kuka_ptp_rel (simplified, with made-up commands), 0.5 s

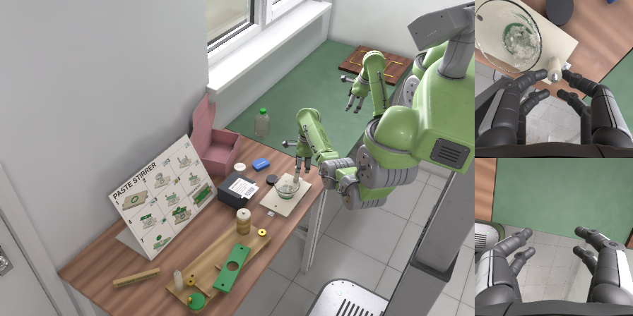R joints 45 -14 54 93 62 -150 89, 386 -501 269, 24 -24 -94, 27 -91 30, 66, tips 19 -41 147, 18 41 147, -18 41 147, -18 -41 146. L joints -46 21 29 45 140 118 -56, 446 -178 101, 0 0 -100, 48 -88 0, 20, tips 18 18 146, 18 -17 146, -18 -14 145, -18 13 144. Torso joints 785. Base. Camera -28 1017 1275, 41 -62 -67, -83 -56 0

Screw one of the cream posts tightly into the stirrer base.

R: PTP_REL {A1 0.03, A2 -0.08, A3 0.05, A4 0.07, A5 0.04, A6 -0.03, A7 0.00}
R: GRIP(66.1)
L: PTP_REL {A1 -0.02, A2 -0.11, A3 0.09, A4 0.07, A5 -0.04, A6 0.05, A7 -0.01}
L: GRIP(1.7)
L: SET_thumb({thumb_x 0.0, thumb_y -23.0, thumb_z -15.6})
L: SET_index({index_x 0.0, index_y 27.9, index_z -24.3})
L: SET_middle({middle_x 0.0, middle_y 27.0, middle_z -20.6})
L: SET_ring({ring_x 0.0, ring_y -26.5, ring_z -20.5})
